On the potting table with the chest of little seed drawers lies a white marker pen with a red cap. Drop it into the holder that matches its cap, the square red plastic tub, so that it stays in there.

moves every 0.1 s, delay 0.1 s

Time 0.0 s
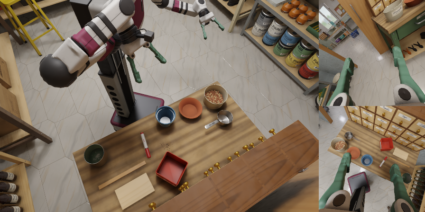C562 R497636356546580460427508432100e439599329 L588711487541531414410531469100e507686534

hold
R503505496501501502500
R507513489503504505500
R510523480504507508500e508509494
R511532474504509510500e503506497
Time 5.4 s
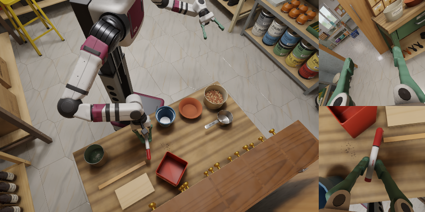C562 R488724321520587455402514484015e422656333 L588711487541531414410531468100e507686534

R520476484508524482500
R519479484509524483500
R519480485510523483500
R520481485510523483500
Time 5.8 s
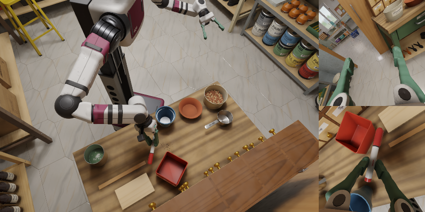C562 R496713314527586457411539522015e428642326 L588711487541531414410531468100e507686534

R520482484511523483500
R519482484512523483500
R519483484512523484500
R520483484513522484500
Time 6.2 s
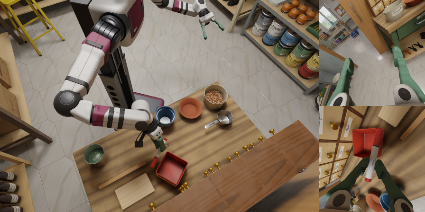C562 R506704306535585461441552562015e431634324 L588712487541531414410531468100e507686534

R521484483513522484500
R521485481514521484500
R522486481514520485500
R521487482513518486500
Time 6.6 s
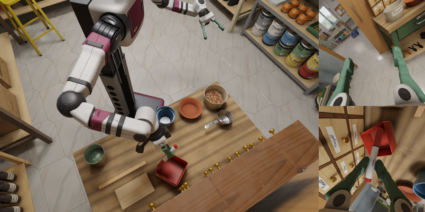C562 R515697298543584466478546586015e434634323 L588711487541531414410531468100e507686534

R518491485511514488500
R513496489508510491500
R506498494503505495500
hold
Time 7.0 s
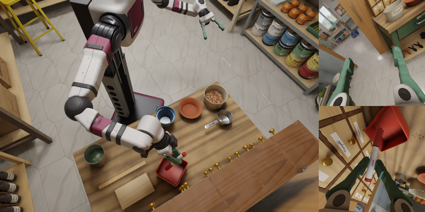C562 R522693292550581470502533594015e437640323 L588712487541531414410531469100e507686534

R500500501500500500500
R500500501
hold
R500502500
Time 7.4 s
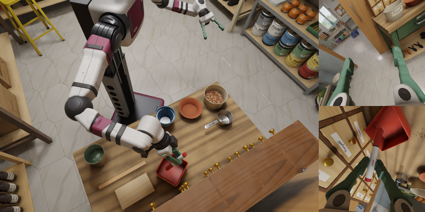C562 R522693292550581470503533594015e437640323 L588711487541531414410531468100e507686534

R498511500
R496523500
R495532499
R494537498
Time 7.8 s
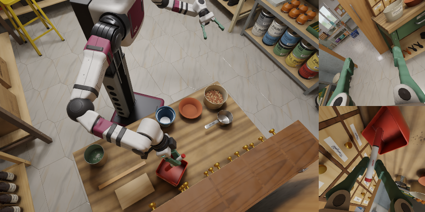C562 R521700292550581470503533594015e437644324 L588712487541531414410531468100e507686534

R495535498
R496529498
R497521498
R498513499
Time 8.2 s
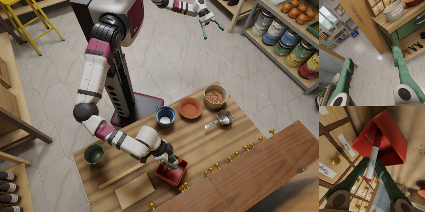C562 R519715291550581470503533594015e437656327 L588711487541531414410531469100e507686534

R499506500
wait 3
R500499500500500500523
hold
hold
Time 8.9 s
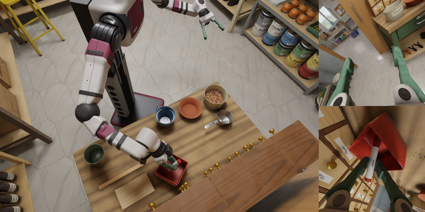C562 R519717291550581470503533594015e437659328 L588711487541531414410531469100e507686534

hold
hold
hold
hold
